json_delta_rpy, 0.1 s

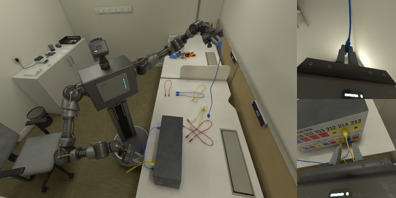R 538 -66 186, 49 53 -69, 74 -67 0, 34. L 444 587 755, 88 -48 -1, 45 81 38, 11. Base. Camera 924 -139 1127, -63 31 -71, 52 85 -9

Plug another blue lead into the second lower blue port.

{"left": {"grip": 0.00}}
